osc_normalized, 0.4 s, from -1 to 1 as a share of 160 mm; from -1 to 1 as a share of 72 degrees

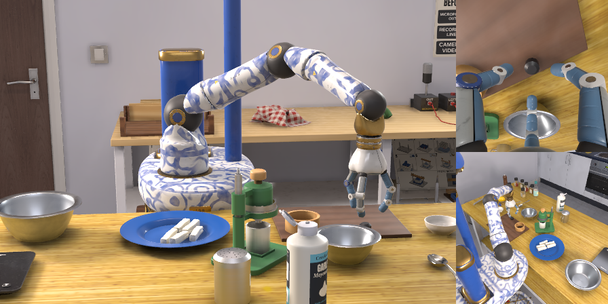R 454 435 75, 1 -1 -100, 86 51 0, 63, tips 0 -40 146, 34 20 147, -34 20 147. Base. Camera 2168 -21 641, -97 7 -24, 7 100 -1

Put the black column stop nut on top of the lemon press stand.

[0.000, 0.005, -0.021, 0.000, 0.000, 0.000, 0.11, 0.000, 0.000, 0.000, 0.000, 0.000, 0.000, 0.000, 0.000, 0.000, 0.000, 0.000, 0.000]
